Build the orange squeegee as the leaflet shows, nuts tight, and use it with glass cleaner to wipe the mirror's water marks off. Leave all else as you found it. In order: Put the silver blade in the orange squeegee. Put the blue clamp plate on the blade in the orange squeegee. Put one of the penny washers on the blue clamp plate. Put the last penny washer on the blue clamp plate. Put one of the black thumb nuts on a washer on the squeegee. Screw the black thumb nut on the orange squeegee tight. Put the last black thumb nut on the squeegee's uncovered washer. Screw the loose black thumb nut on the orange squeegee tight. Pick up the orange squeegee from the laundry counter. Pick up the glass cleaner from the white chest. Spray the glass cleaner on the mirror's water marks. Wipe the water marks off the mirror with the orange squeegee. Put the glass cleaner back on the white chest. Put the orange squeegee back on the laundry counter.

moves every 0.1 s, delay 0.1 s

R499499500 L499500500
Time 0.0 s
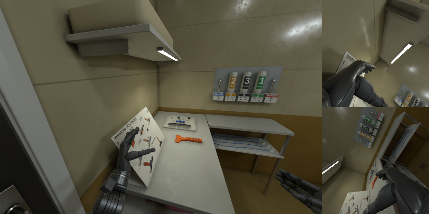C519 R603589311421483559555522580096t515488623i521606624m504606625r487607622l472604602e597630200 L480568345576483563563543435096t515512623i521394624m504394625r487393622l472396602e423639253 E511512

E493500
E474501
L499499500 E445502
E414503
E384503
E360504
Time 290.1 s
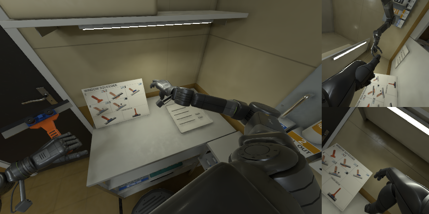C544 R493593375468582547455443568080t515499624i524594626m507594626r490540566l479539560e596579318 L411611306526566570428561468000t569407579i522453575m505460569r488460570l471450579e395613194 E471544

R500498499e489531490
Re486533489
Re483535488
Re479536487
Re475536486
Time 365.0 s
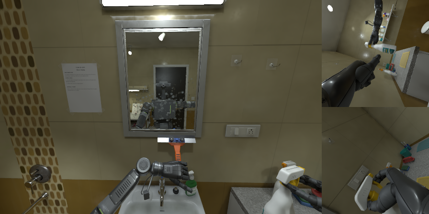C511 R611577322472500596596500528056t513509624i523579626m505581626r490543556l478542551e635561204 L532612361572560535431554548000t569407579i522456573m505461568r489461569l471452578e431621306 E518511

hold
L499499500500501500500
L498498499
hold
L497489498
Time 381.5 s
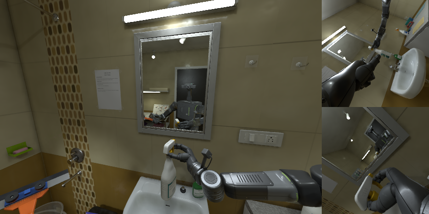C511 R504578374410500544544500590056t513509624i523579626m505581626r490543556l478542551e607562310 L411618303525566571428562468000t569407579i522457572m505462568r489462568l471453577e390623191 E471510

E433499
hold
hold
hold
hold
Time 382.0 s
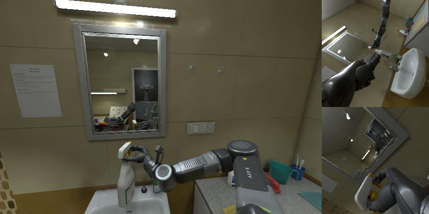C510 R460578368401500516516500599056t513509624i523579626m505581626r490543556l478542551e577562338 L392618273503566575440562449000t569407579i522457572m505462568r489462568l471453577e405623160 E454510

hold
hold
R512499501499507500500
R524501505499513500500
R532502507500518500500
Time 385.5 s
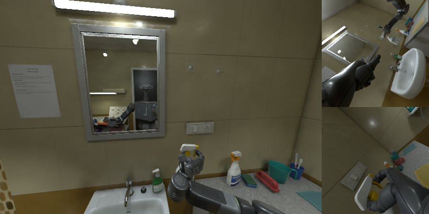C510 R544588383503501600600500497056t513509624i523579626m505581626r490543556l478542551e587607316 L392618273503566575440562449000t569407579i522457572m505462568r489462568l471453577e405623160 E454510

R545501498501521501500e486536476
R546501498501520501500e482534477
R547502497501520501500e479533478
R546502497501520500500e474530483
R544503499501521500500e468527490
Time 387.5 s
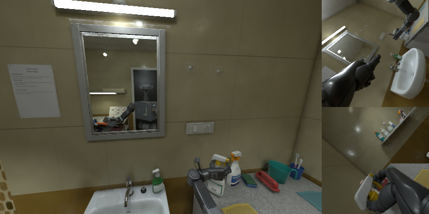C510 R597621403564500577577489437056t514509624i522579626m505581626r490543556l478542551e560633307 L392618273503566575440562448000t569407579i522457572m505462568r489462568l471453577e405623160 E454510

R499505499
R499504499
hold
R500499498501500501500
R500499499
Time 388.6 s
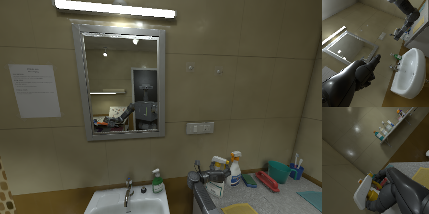C510 R598624403564500577577490437058t516507624i523580626m506581626r490543556l478542551e559634307 L392618273503566575440562449000t569407579i522457572m505462568r489462568l471453577e405623161 E454510

R500505500t499500500i500501500m500502500
R500504500t499496500i500507500m500506500r500499501l500499501
R500504499t499493500i501510500m500508500r500500503l501498503
R500503499t499496500i501506500m500505500r500498505l501498505
Rt499494500i501506500m500506500r500499503l500500504
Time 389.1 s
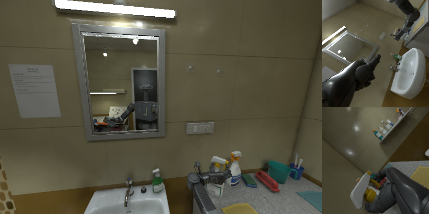C510 R598627403564500577577490437074t515500624i523589626m506589626r490543558l478540553e559634306 L392618273503566575440562449000t569407579i522457572m505462568r489462568l471453577e405623161 E454510

Rt499495500i500506500m500506500r501497504l500500502
Rt499495500r500498504l500500502
Ri500506500m500506500
Rt500501500i500504499r500500502
Rt501500500i500505499m500505499r500500502l500500502
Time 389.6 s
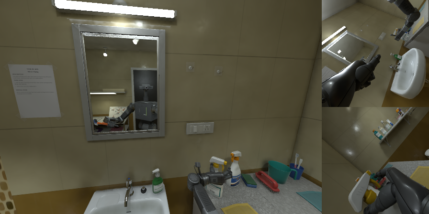C510 R598627403564500577577490437090t514493624i524597626m506597626r490540564l478539557e559634306 L392618273503566575440562449000t569407579i522457572m505462568r489462568l471453577e405623161 E454510

Rr500501502
Rt500497500i500504500m500504500
Rl501500501
hold
hold
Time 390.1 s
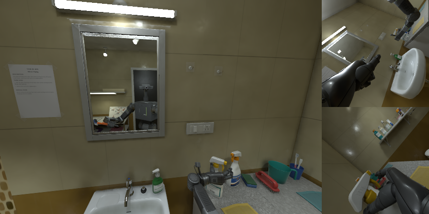C510 R598627403564500577577490437096t515491624i524603625m506603626r490540566l478539559e559634306 L392618273503566575440562449000t569407579i522457572m505462568r489462568l471453577e405623161 E454510

R500499499500500499500
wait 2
R499499500
hold
R498499500
R495499500
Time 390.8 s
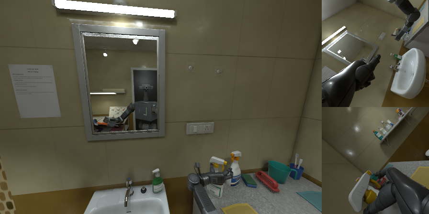C510 R598627403564500577577490437096t515491624i524603625m506603626r490540566l479539560e559634306 L392618273503566575440562449000t569407579i522457572m505462568r489462568l471453577e405623161 E454510

R492500500
R491500500
R491499497
R490499492
R489499488
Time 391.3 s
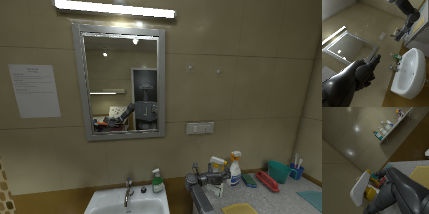C510 R594627402564500577577490437096t515491624i524603625m506603626r490540566l479539560e557635306 L392618273503566575440562448000t569407579i522457572m505462568r489462568l471453577e405623161 E454510

R489499487
R489499487e501504490
R490499486e502504490
R491499484e501505488
R493499481e501506485
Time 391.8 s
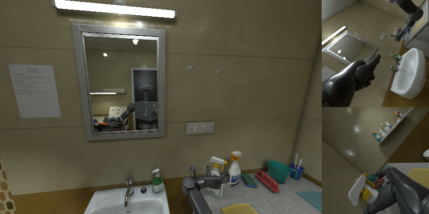C510 R588627395563500577577490437096t515491624i524603625m506603626r490540566l479539560e556638300 L392618273503566575440562449000t569407579i522457572m505462568r489462568l471453577e405623161 E454510

R495499478e503506482
R497499476e505506480
R498499479
R499499488
hold
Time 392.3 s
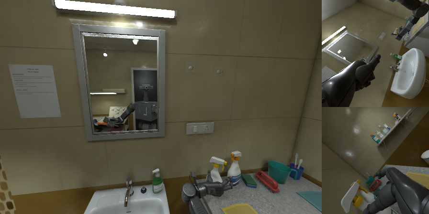C510 R586627385563500577577490437096t515491624i524603625m506603626r490540566l479539560e558641291 L392618273503566575440562449000t569407579i522457572m505462568r489462568l471453577e405623161 E454510

hold
hold
hold
hold
R498499499
R497500499
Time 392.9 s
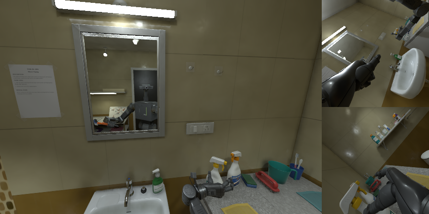C510 R586627385564500577577490437096t515491624i524603625m506603626r490540566l479539560e558641291 L392618273503566575440562449000t569407579i522457572m505462568r489462568l471453577e405623161 E454510

hold
hold
hold
R501496487
R502492472
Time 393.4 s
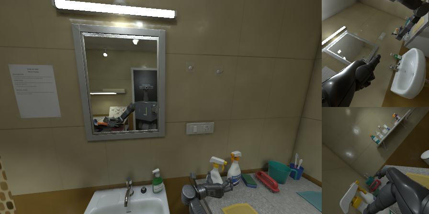C510 R586627384564500577577490437096t515491624i524603625m506603626r490540566l479539560e558641291 L392618273503566575440562449000t569407579i522457572m505462568r489462568l471453577e405623161 E454510

R500489460
R495488457500499500500e510503465
R485489466498494500500e510501468
R475492479497489500500e509499472
R465495489495484500500e506499478
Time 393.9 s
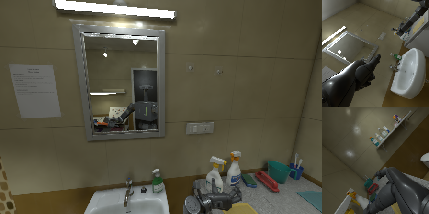C510 R580622366557502582582489444096t515491624i524603625m506603626r490540566l479539560e563643273 L392618273503566575440562449000t569407579i522457572m505462568r489462568l471453577e405623161 E454510

R458496494495482500500e504499483
R453496497495481500500
R452496498495482500500
R451497499494481500500
R452497499494481500500
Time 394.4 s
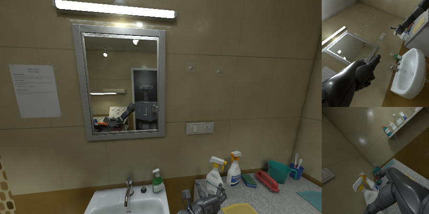C510 R558621364531510595594485471096t515491624i524603625m506603626r490540566l479539560e563642267 L392618273503566575440562449000t569407579i522457572m505462568r489462568l471453577e405623161 E454510

R452496499495481500500e501499501
R452496499495481500500
R452496500495481500500
R452497500494481500500
R451496500494481500500
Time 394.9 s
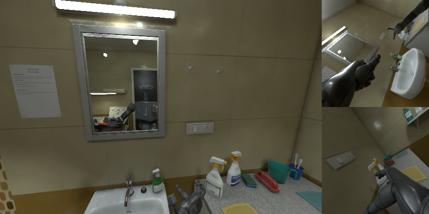C510 R529619363495521598598484509096t515491624i524603625m506603626r490540566l479539560e561643268 L392618273503566575440562449000t569407579i522457572m505462568r489462568l471453577e405623161 E454510

R452496500495481500500
R452496500495481500500
R452497501494481500500
R452497501494481500500e490502519
R452496501494481501500e490501521
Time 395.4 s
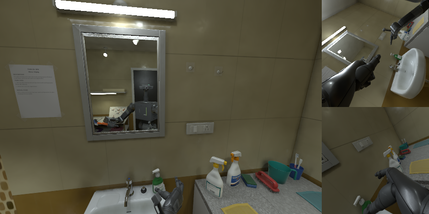C510 R503618363463531588590487542096t515491624i524603625m506603626r490540566l479539560e556645275 L392618273503566575440562449000t569407579i522457572m505462568r489462568l471453577e405623161 E454510

R452496501494481501500
R452496501494481500500
R452497501495481500500
R452497501495481500500
R451497502494481500500
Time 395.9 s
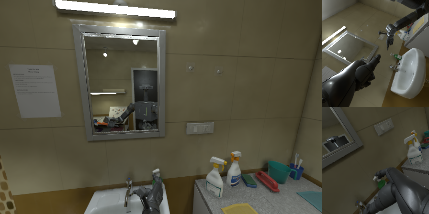C510 R476617363437538567571493570096t515491624i524603625m506603626r490540566l479539560e548645286 L392618273503566575440562449000t569407579i522457572m505462568r489462568l471453577e405623161 E454510

R452496502494481501500
R457497502495483501500
R463497501496485500500
R478498500497491500500
hold
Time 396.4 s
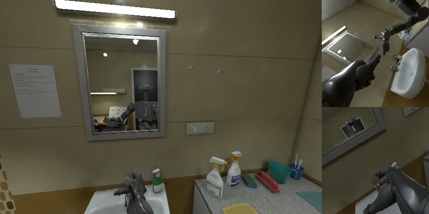C510 R456615362422542546550499587096t515491624i524603625m506603626r490540566l479539560e541643295 L392618273503566575441562449000t569407579i522457572m505462568r489462568l471453577e406623161 E454510

R501500500
hold
hold
hold
R502500501
hold
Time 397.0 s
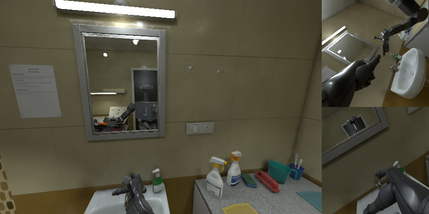C510 R455616362421542544549500587096t515491624i524603625m506603626r490540566l479539560e540643297 L392618273503566575440562449000t569407579i522457572m505462568r489462568l471453577e405623161 E454510

hold
hold
B498503504
B493511516
B485523533
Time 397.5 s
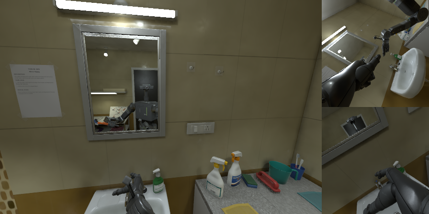C510 R455616362421542544549500587096t515491624i524603625m506603626r490540566l479539560e541643296 L392618273503566575440562448000t569407579i522457572m505462568r489462568l471453577e405623161 E454510

R500497495 B478534549
B472543561
B468548568
B467549569
B469545566
